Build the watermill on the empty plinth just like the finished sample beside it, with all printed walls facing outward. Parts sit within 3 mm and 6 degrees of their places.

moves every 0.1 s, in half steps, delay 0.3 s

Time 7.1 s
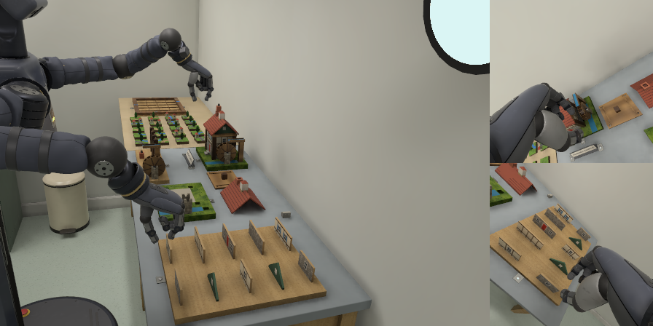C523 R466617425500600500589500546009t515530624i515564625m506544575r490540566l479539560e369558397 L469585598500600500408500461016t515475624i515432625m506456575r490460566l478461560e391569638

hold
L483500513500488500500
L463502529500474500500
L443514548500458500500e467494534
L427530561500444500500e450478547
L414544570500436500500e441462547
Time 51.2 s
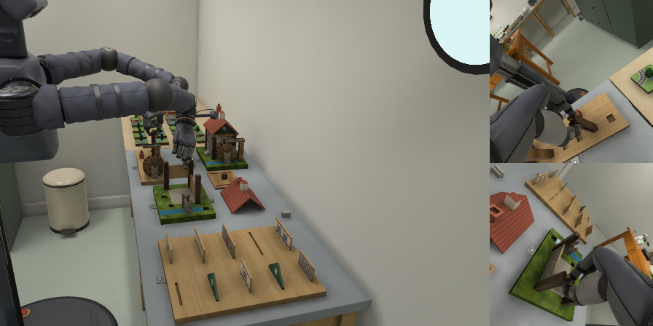C523 R461637561486598489524492403000t514539625i516554626m507544568r490541561l479540555e447569517 L418633633500600501596500529004t516467624i516440626m506456569r490459561l478460555e371566654

R500516500
R500510500e500514500
Re501510496
hold
Rt502506498
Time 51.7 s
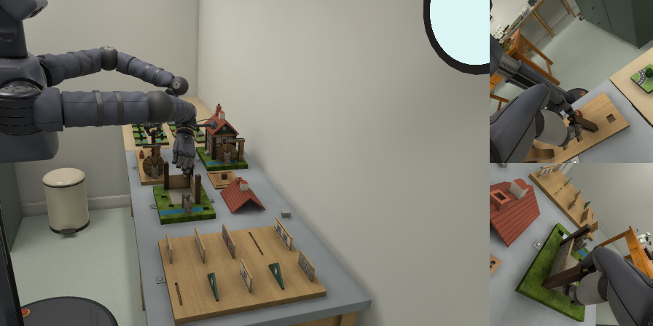C523 R460644561486598489524492403000t514539625i516554626m507544568r490541561l479540555e446575517 L418633633500600501596500529004t516467624i516440626m506456569r490459561l478460555e371565654

hold
Rt501505499i501495499
Rt500502500i500498500
R500498500t500499500i500501500
Rt500498500i500502500
R500496500t500497500i500504500 L500498500
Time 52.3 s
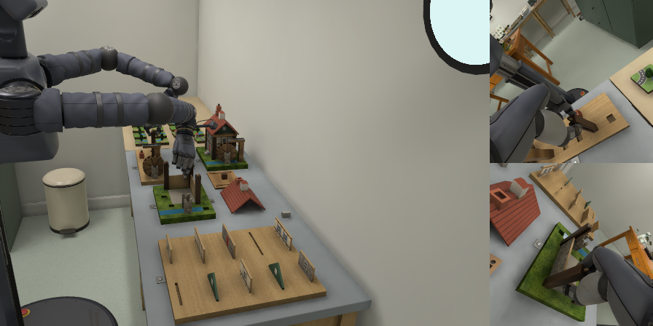C523 R460644561486598489524492403000t514538625i516555626m507544568r490541561l479540555e446575517 L418633633500600501596500529004t516467624i516440626m506456569r490459561l478460555e371565654

R500482500t500497500i499506500 L500490500
R500466500t500492499i498514499m500500503r500500502l500500502e502474498 L500480500
R500450498t501493499m500500504r500499503l500499502 L498466500
R500438498t501497499i499507498m500500505l500499503e498438498 L499450496
R498432500t501500500m500500502r500500502l500499502e495432503 L506438479500492500500
